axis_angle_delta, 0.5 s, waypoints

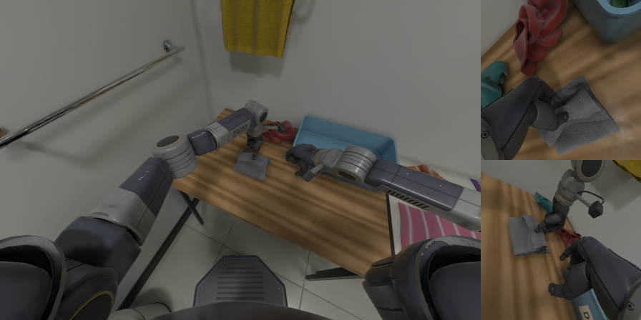R 467 -200 122, 16 7 -98, 89 41 18, 33, tips 15 13 124, 15 80 126, 7 43 74, -10 40 66, -22 39 60. L 573 -67 46, -44 17 -88, -83 30 47, 0, tips 15 -36 124, 16 -56 125, 6 -45 63, -10 -43 56, -22 -42 51. Base. Head 0 52. Camera 109 -2 617, 61 0 -79, 0 -100 0

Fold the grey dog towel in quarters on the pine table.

right position: 0.0 0.0 0.0; thumb: 0.0 0.0 0.0; index: 0.0 0.0 0.0; middle: 0.0 0.0 0.0; ring: 0.0 0.1 0.0; little: 0.1 0.0 -0.1
left position: 0.8 -0.4 -0.4; rotation: -0.38 -0.93 0.00 4.0; gripper: 0.7; thumb: 0.0 0.6 0.0; index: -0.2 -0.9 0.0; middle: 0.0 0.1 0.8; ring: 0.0 0.2 0.6; little: 0.1 0.1 0.5
base: 0.0 0.0 0.0
